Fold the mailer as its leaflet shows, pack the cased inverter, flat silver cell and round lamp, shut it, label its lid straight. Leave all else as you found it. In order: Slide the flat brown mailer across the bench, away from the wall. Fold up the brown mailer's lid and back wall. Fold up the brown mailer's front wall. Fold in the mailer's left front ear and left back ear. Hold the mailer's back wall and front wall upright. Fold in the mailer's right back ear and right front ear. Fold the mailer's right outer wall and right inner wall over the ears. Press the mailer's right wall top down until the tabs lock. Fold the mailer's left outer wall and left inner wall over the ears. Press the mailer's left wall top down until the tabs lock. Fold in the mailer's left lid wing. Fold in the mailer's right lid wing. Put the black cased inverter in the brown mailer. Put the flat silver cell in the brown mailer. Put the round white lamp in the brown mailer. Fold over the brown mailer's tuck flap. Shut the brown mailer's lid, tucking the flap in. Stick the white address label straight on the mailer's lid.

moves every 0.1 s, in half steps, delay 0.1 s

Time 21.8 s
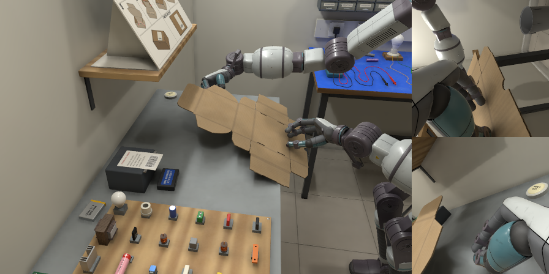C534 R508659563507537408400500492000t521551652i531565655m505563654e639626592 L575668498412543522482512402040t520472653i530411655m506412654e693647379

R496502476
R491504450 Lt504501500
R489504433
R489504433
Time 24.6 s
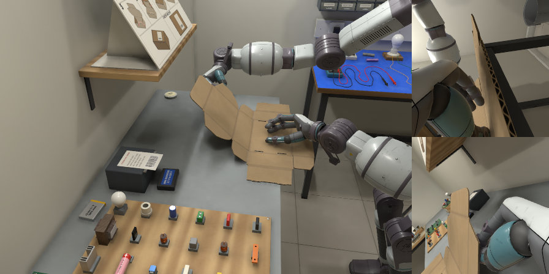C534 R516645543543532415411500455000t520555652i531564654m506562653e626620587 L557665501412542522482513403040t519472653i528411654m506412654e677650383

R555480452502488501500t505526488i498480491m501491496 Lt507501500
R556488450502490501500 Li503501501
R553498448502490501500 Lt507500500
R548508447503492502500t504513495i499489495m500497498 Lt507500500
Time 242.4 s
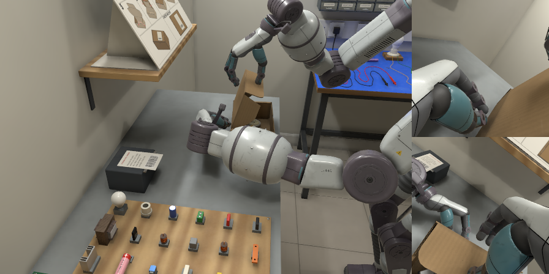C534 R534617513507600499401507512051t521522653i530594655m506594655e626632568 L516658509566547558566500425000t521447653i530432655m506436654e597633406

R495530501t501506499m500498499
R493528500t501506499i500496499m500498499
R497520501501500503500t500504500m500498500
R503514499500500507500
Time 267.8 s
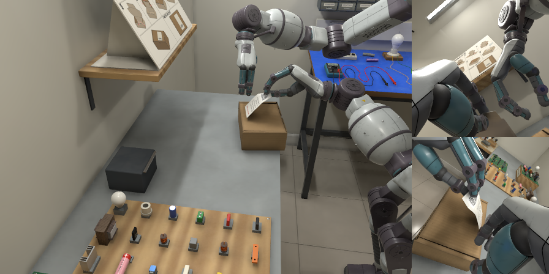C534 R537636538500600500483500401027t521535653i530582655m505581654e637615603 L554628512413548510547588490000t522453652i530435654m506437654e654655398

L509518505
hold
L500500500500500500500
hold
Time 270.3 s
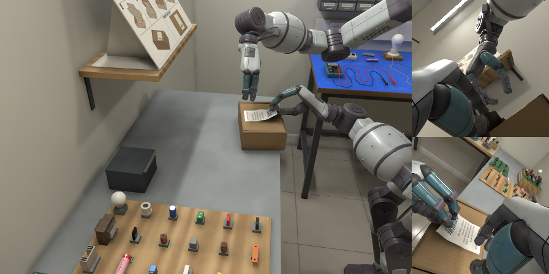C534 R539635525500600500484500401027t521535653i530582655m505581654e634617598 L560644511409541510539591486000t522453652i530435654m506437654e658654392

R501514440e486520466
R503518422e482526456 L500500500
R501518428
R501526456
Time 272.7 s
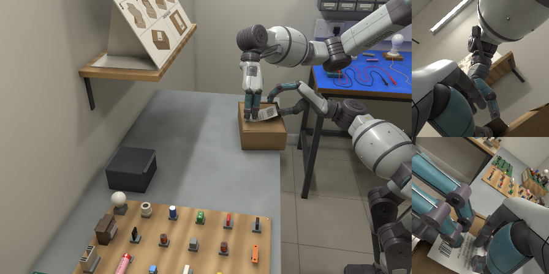C534 R540646510499600500484499401017t522541652i530577654m505579653e633624589 L559640511409540510539591486033t521473653i530420654m506420654e657654393

Rt500496501 L517498499t500496500
Rt499496501m500502501 L523498500t500495499
L538494500t500495499
R502508501 L550488498t501495499
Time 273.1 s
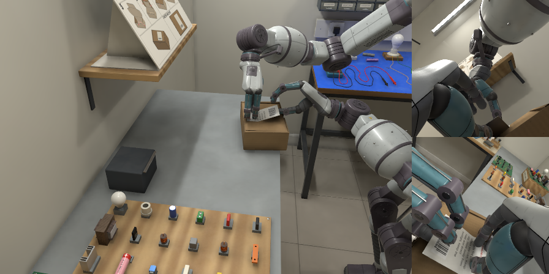C534 R540645510500600500484500401020t523538653i530578654m506579654e633624589 L562640511409540510539591486031t521471654i530420654m506420654e658654392

R513508501i500503500 L549482492t501495499
R527510502 L539480486t501494499
R534510502 L530480481t500494499
R538510500 L526480481
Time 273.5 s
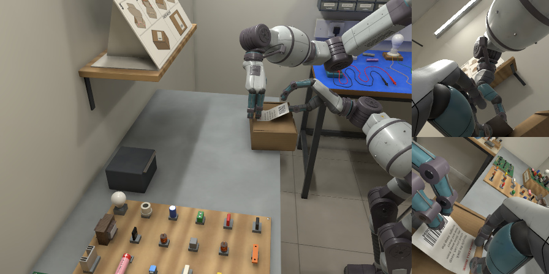C534 R544645510500600500484500401022t522538653i530579654m506581654e635624590 L571636509409540510539591486027t522468653i530420654m506420654e663654390

R539510501 L523480481
R539508501 L523482481
R539508501 L523482481e508494479
R539508501 L520482482t500502500i500496500m500497500
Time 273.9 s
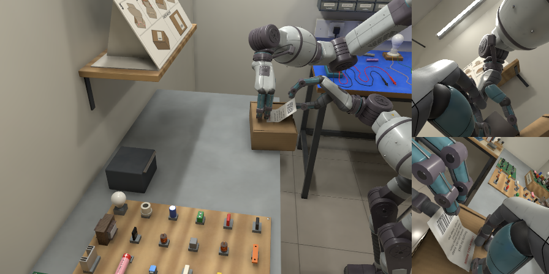C534 R551646510499600500484500401023t521537653i530579654m506581654e640626593 L576632505409541510539591486025t521466653i530420654m506420654e667653386

R538508502t501499500 L511482486500500500500t500507500i500493500m500493500
R537508501 L505486489499502497500t500513500i500490500m500490500
R524508507501500498500t501500500i500500501m500499500 L499486483499506495500t500517499i500489500m500489500
R512506514t501501500 L495488469499508490500t500519499i500489500m500489500
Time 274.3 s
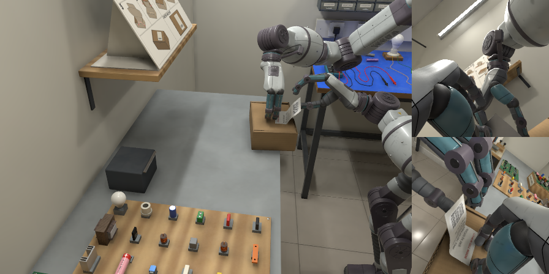C534 R558646510499600500484500401024t521537653i530580654m506581654e646626596 L578629502410542511540590485042t521475653i530412654m506412654e668652382

R503506518t501502500i500498500m500498500 L490494440499516478500t500517499i500492500m500491500
R497508520t500500501i500498500m500499500 L484500415497524470500t500513499e470438372
R479508515 L475504406496526465500t499507500e447416353
R460508508t500497500i500498499m500502500 L463508410493522465500t499501500e430406364
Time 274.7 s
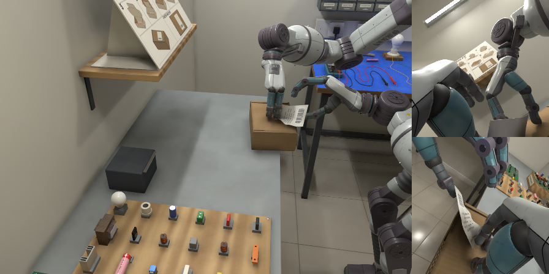C534 R559646513500600499483499401022t522538653i530581655m506579654e648626598 L576629489420556521552583478072t522495652i530403654m506402654e666644366

R447506506t498496500 L445514425489518465500t499498501e415406390
R446508505t498496500i500501500 L432520435484514465500t500495501e401408412
R446508505t497496500m500502501 L423516442481510463500t500494501e392408432
R444508503 L425508443480508460500t500494501e389404444
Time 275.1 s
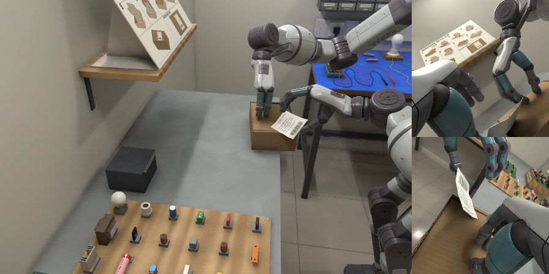C534 R549646514500600500483500401024t524536653i530580654m506580653e641625595 L566632474439575524567565464070t521493653i530402654m506401654e649625342

R445508502t496497500m500503501 L428498442479506457500t500494500
R449506504t496499500 L432492442479506454500t500495500
R463492503i500502501 L434486443479506454500t500496500
R482474503t498501500i500500501m500499500 L435484444480504453500
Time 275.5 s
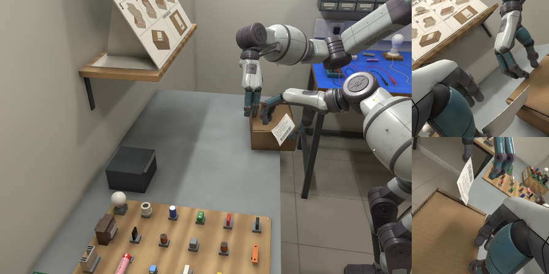C534 R539645514501600500484500401028t522533653i530580654m506582654e634623592 L552632462465593514580537453064t521486653i530402654m506401654e628605332

R497470501t501506499i500497499m500497499 L438482444480504453500
R502480501t502502500i500500499m500499500 L443478444481504454500
L461484460487504467500
L484492483
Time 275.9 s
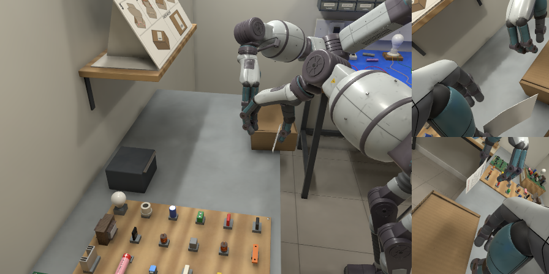C534 R538641514500600500484500401023t521536653i530579654m506581654e631621592 L541629449496600501585504448062t521484653i530402654m506401654e613590329

hold
Lt500501500
hold
L500502500
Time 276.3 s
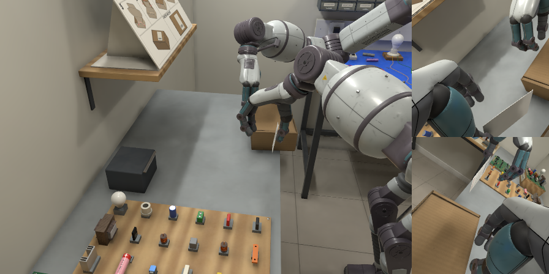C534 R538641514500600500484500401025t522536653i530581654m506581654e631621592 L541628449499600500585501447062t521485653i530402654m506401654e610588330

hold
L500504500
hold
L501502498
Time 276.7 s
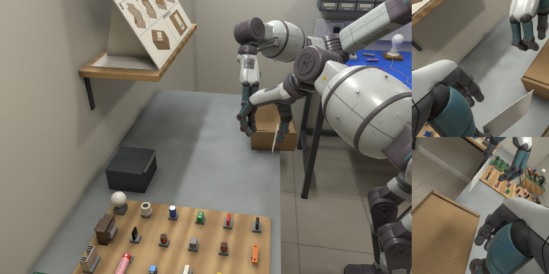C534 R538641514500600500484500401025t522536653i530581654m506581654e631621592 L541629449499600500585501447063t521485653i530402654m506401654e611588330

Lt501501499
hold
hold
Lt500501500
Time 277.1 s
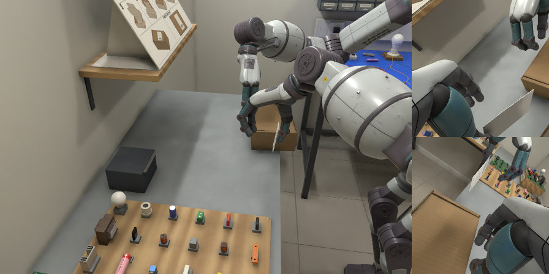C534 R538641514500600500484500401025t522536653i530581654m506581654e631621592 L541629448499600500585501447064t522486653i530402654m506401654e611588329

R499496502500502500500t500496500i500503500m500503500
R501482505500504500500t500492500i500507500m500507500
R503470514500506500500t500490500i500510500m500510500
R508468526500512500500t500489500i500511500m500511500
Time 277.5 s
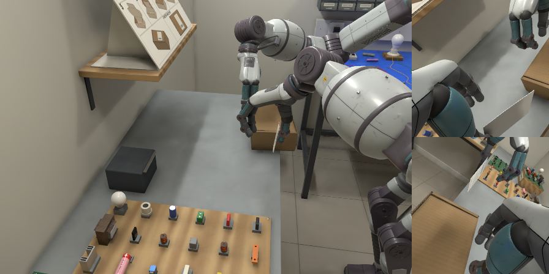C534 R538639515500600500482500402035t521531653i530586654m506586654e631621592 L541629448499600500585501447064t522487653i530402654m506401654e611588329

R511474540500520500500t500489500i500511500m500511500 Lt500499501
R518480560500530500500
R522484579500540500500
R528486589500544500500e578498549 Lt500499500
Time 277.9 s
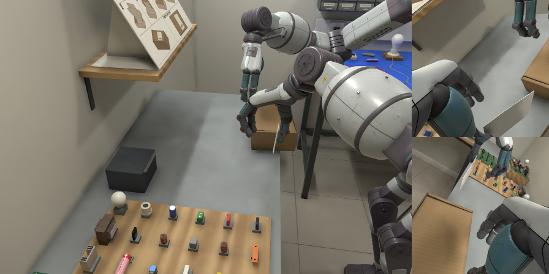C534 R541633527500600500462500408059t521519653i530598654m506598654e640619601 L541629448499600501585501447064t522486654i530402654m506401654e611588329

R527486591500546500500
R527488591500546500500
R526488593500546500500 Lt499500500
R526488593502544501500 L500500500498500499500
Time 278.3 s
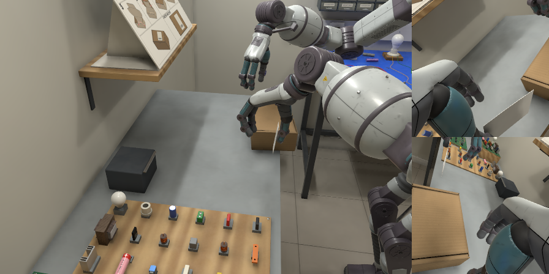C534 R546631543500600500437500423060t521518653i530598654m506598654e653618608 L541629448499600501585501447063t522485653i530402654m506401654e611588329

R527488591502544501500
R525488590501546498500e570486531
R522490579501540498500e559488522
R513494548502524501500
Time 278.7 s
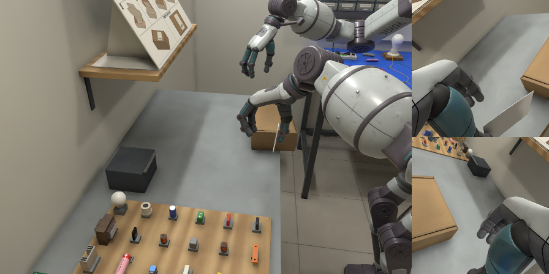C534 R551628563500600499415500447060t521518653i530598654m506598654e668615617 L541629448500600500585500447063t521485653i530402654m506401654e610588330

R505498515502508501500
hold
hold
hold
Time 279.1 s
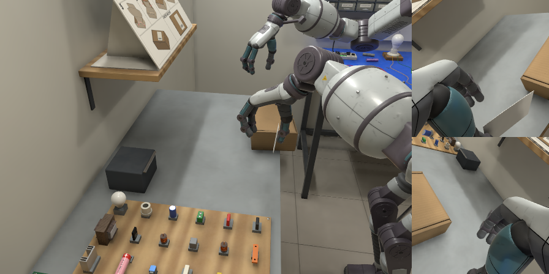C534 R552627566500600500412500453060t521518653i530598654m506598654e673614618 L541629448500600500585500447063t521485653i530402654m506401654e610588330

Lt500500499
hold
R502504489498504499500t500496500i500503500m500503500 Li500504500m500504500
R502508473494508499500t500493500i500507500m500507500 Li500505500
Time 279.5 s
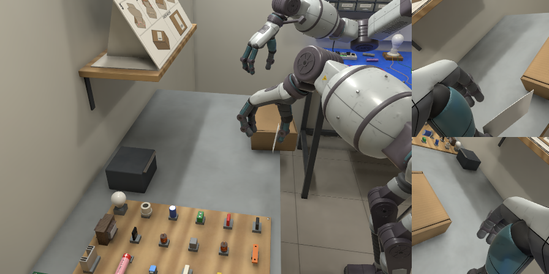C534 R553627566500600500411500453061t521517653i530599654m506599654e673614618 L541629448500600500585500447062t521485653i530403654m506402654e610588330

R504510463492512498500t500490500i500510500m500510500 Lm500505500
R504508463494514499500t500489500i500511500m500511500 Li500505500m500504500
R507508462494514499500t500488500i500511500m500511500 L500500500i500505500m500504500
R507510462494514499500t500488500i500511500m500511500 Lm500504500
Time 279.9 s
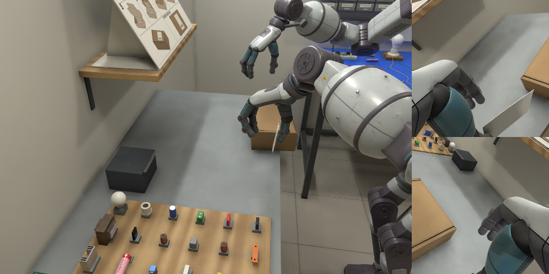C534 R553629559501600495408499461083t521507653i530610654m506610655e673617615 L541629448500600500585500447057t521485653i530409654m506407654e610588330

R507510462494512499500t500488500i500510500m500511500 Li500504500m500504500
R505508461492512498500t500490500i500507501m500511500 Li500504500m500504500
R505510461492514498500t500489499i500507501m500511500 Li500504500m500504500
R505510461493514500500t500490497i500511497m500511498 Li500504500m500504500
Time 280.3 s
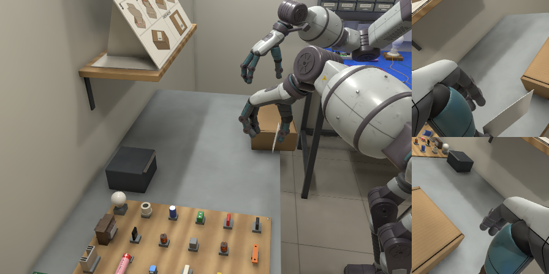C534 R555631550502599489404499471114t521490653i530623655m505626655e673623609 L541629448500600500585500447051t521485653i530415654m506413654e610588330

R507510462493512500500t500488495i500513495m500511496 Li500504500m500504500
R507508462493512500500t500489494i500514493m500511494 Li500504500m500504500
R505508461492514498500t500488493i500513493m500512493 Li500504500m500504500
R505510461492514498500t499489493i500512492m500512492 Li500504500m500504500
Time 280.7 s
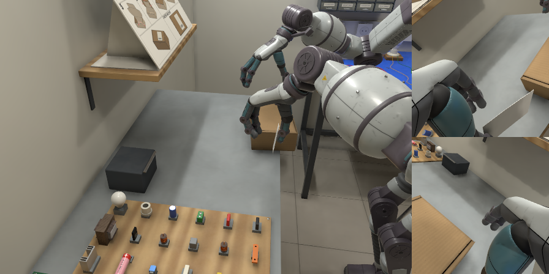C534 R556633542501599484402497479119t521479648i530637649m505637650e673627605 L541629448500600500585500447047t521485653i530419654m506417654e610588330

R505510461492512498500t497489494i500511492m500512492 Li500504500m500504500
R507510462494512499500t498489492i500511491m500511491 Lt500500501i500505500m500504500
R507508462494512499500t501490491i500511490m501510491 Li500505500m500504500
R507510462494514499500 Li500505500m500504500
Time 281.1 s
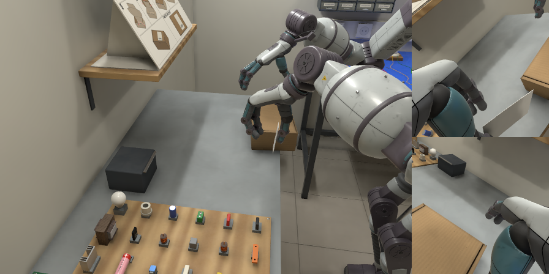C534 R557635534501598479401498488119t519464639i530651639m505652640e673632599 L541629448500600500585500447042t521486653i530424655m506422654e610588330

R505510461494514499500 Li500505500m500504500
R507510462494512499500t501499498 Li500505500m500504500
R507510462493512500500 Li500505500m500504500
R506512464493512500500 Li500505500m500504500
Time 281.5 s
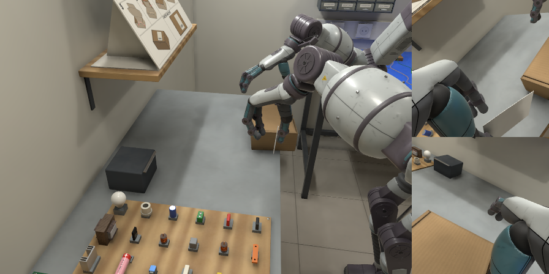C534 R558637526500597474400499498119t521460633i530657633m506657635e674637592 L541629448500600500585500447037t521486654i530430655m506427654e610588330

R505514465494510499500 Li500505500m500504500
R504516470497508498500 Lm500504500
R501516475497506498500 Lm500505500
R501516479497504501500 Lm500505500
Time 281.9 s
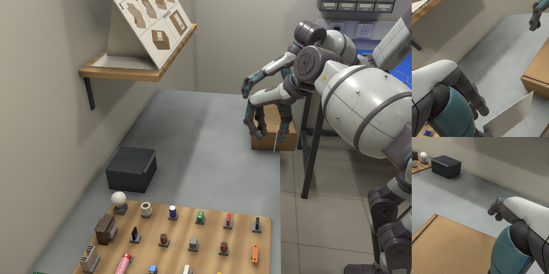C534 R559640519499596471400500505119t521459633i530657633m506657635e675642585 L541629448500600500585500447032t521485654i530435655m506432654e610588330

R500518484497502501500 Lt500489499i500502499m500499500
R501520487 Lt501485499i500505498m500499499
R501514491500502500500 Lt501484499i499506498m500499499
Lt501490499
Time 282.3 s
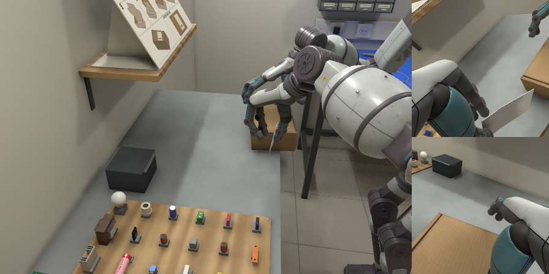C534 R559643516498595469400500506119t521459633i530657633m506657635e677644582 L541629448500600500585500447018t522475653i530439653m506433654e610588330

Lt500491499i499506499m500504500
Li500505499m500505500
Lt500495499m500505499
Lt500497500i500501500m500505500
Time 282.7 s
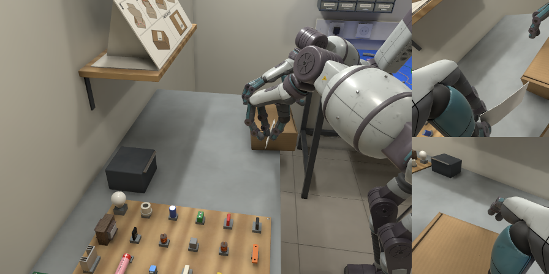C534 R559644516498595469400500507119t521459633i530657633m506657635e677644581 L541629448500600500585500447003t522465652i529445652m506437654e610588330

Lt500500501i500498501
L500498500i500497501m500502501
hold
Lt500498500m500501500
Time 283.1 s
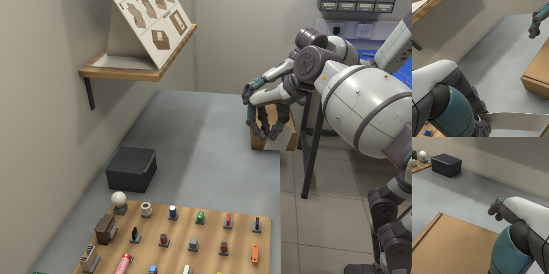C534 R559644516498595469400500507119t521459633i530657633m506657635e677644581 L541629448500600500585500447001t522464653i529444653m506441654e610588330

Lt500497499i500501500
Lt500496499m500501499
Lt500496499i500502499
Lt500499500
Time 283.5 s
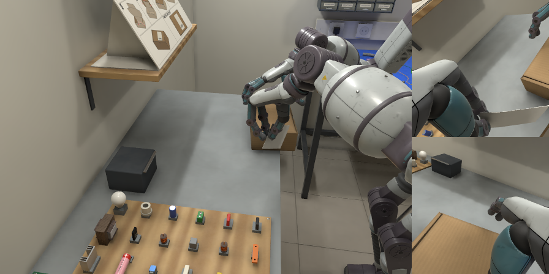C534 R559644516498595469400500507119t521459633i530657633m506657635e677644581 L541629448500600500585500447000t522461652i529444653m506442653e610588330

R500510500 Li500499500
R500538500
R500564500t500502502i500497502m500498502 Lt500497499i500497501
R502564501t500504506i500495505m500495505
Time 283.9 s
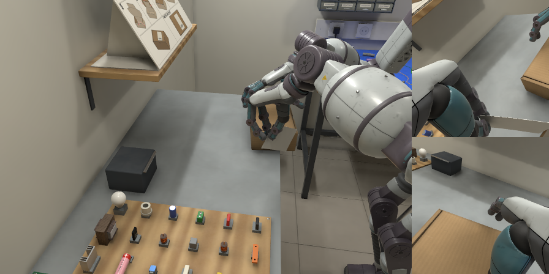C534 R559648516498595469400500507119t521459633i530657633m506657635e678645581 L541629448500600500585500447000t522462652i529446652m506442653e610588330

R502546501500500500500
R500522500t500503504i500496504m500496503
Rt500502500i500500499m500500499
Rt499505501i500500499m500500499
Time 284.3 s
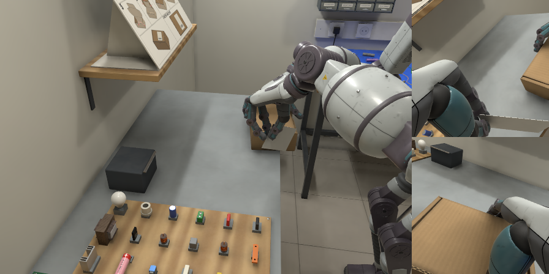C534 R559656516498595469400501507119t522461637i530652638m506652640e683645580 L541628448500600500585500447000t521462652i529446652m506442653e610588330

hold
Rt499505503i500498501m500499501 Lt501496499
hold
hold
Li500498501
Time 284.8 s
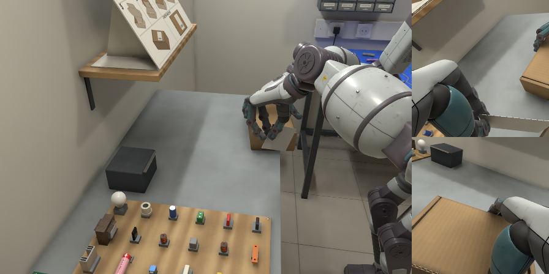C534 R559656516498595469400500507119t522465638i530652637m506652639e683645580 L541629448500600500585500447000t522462652i529445652m506442653e610588330

hold
hold
R486502503500502500500 Li500501500
R473502507500508500500 Lt501500500
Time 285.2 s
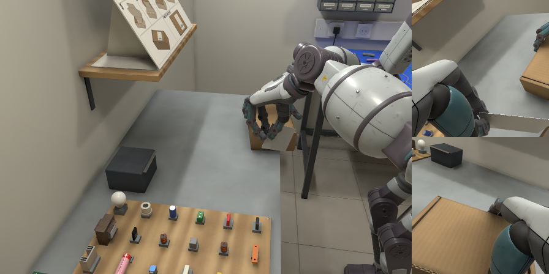C534 R559656516498595469400500507119t522465638i530652637m506652639e683645580 L541629448500600500585500447000t522460652i529443653m506442653e610588330

R461500507500516500500 Lt500503501i501500500m500499501
R458502507500522500500i499499501
R458502507502530501500 Lt500502501
R462502505501538503500 Lt499500500
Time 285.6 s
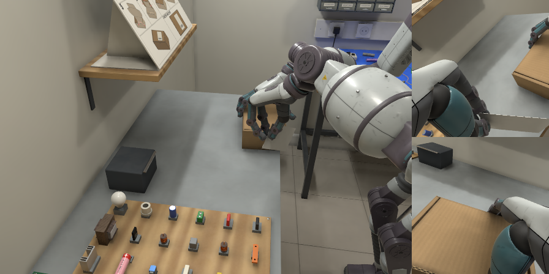C534 R551656518495595469402501519119t522465638i530651638m506652639e677648573 L541629448500600500585500447000t522462652i530443653m506441654e610588330

R466502503502542501500 Lt500498500
R468502502502544501500 Lt500497499i499501499m500501499
R471500498502546501500t501502502 Lt501497499i499502499
R476502497502546501500t502502502 Lt500497499
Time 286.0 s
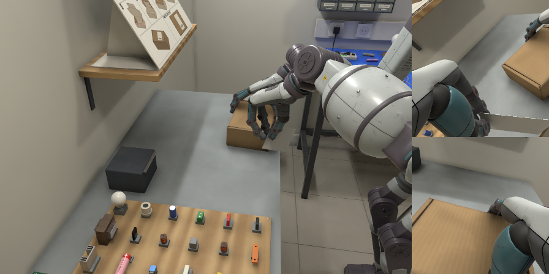C534 R544656518486595472412501547119t520464638i530651638m506652639e674653558 L541629448500600500585500447000t522461652i530443653m506442653e610588330

R480502495503548499500m499498501e469508455 Lt500501500i500500501
R483502494503548499500e458496493
R485502493503546499500m499497501e454494498 Li500501500
R490502494502544501500t500503502i500498501e457494490 Li501500500m500499501
